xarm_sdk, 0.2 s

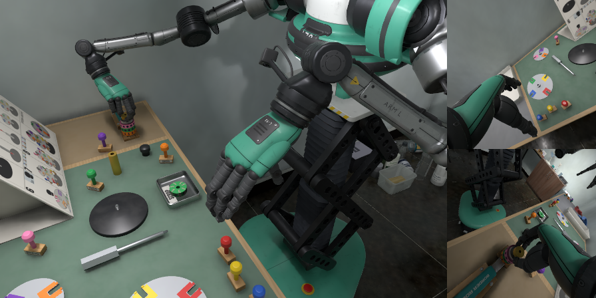R 512 -359 82, 1 1 -100, -41 91 1, 22, tips 15 27 125, 24 64 126, 6 64 126, -10 40 66, -21 39 60. L 448 288 269, 0 0 -100, -100 0 0, 96, tips 15 12 123, 21 -106 124, 4 -106 125, -12 -107 122, -28 -104 102. Base. Camera 648 613 640, -35 -71 -60, -89 46 -2
right.set_servo_cartesian([511.8, -359.5, 82.0, 179.5, 0.6, -155.8])
right.set_gripper_position(195)
right.move_thumb(14.7, 26.9, 125.1)
right.move_index(23.9, 63.8, 126.0)
right.move_middle(6.2, 63.9, 125.7)
right.move_ring(-9.7, 40.2, 66.1)
right.move_little(-21.3, 38.8, 59.7)
left.set_servo_cartesian([447.6, 287.8, 268.5, 179.9, 0.0, -90.0])
left.set_gripper_position(850)
left.move_thumb(15.1, 12.0, 123.1)
left.move_index(21.1, -105.7, 124.2)
left.move_middle(4.0, -106.2, 125.3)
left.move_ring(-12.5, -106.9, 121.5)
left.move_little(-28.1, -104.4, 102.2)
base.move(0.0, 0.0, 0.0)

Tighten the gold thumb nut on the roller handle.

right.set_servo_cartesian([511.7, -359.6, 81.7, 179.4, 0.3, -157.9])
right.set_gripper_position(55)
right.move_thumb(15.2, 34.3, 123.1)
right.move_index(23.3, 61.1, 124.4)
right.move_middle(6.2, 61.8, 124.2)
right.move_ring(-9.8, 40.3, 65.9)
right.move_little(-21.2, 38.8, 59.9)
left.set_servo_cartesian([447.6, 288.0, 268.4, 179.9, 0.0, -90.0])
base.move(0.0, 0.1, 0.0)
